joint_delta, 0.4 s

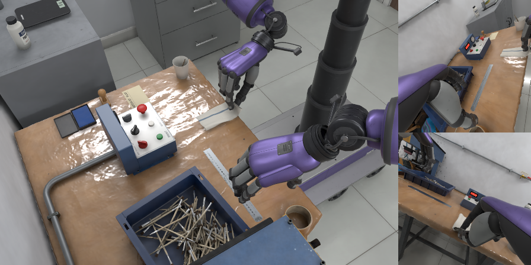R joints 42 29 -111 117 -31 -85 116, 486 -45 29, 36 22 -91, 93 0 37, 0, tips 27 70 216, 29 94 219, 11 79 110, -18 74 98, -39 73 89. L joints 60 67 -88 117 48 -38 30, 631 360 157, 0 0 -100, -82 57 0, 112, tips 26 -13 218, 37 -151 219, 7 -151 219, -22 -152 213, -48 -156 191. Torso joints 639. Camera 1043 774 1129, -27 -55 -79, -87 50 -5

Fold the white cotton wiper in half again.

R567522564533766577444501t504533487i506469486m500499500r499500500l501500500 L499500500499499501500501t500501500i500500500m500500500r500500500l500500500 T501
